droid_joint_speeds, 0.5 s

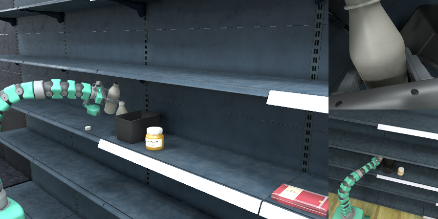R joints 40 3 -5 20 -135 -7 -4, 620 -334 220, 88 -41 -26, -48 -70 -53, 63. Torso joints 199. Camera -603 -1616 541, 77 60 -22, 61 -79 0

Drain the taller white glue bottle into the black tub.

[0.62, 0.13, -0.33, -0.21, 0.04, -0.07, 1.16, 0.45, 0.000]
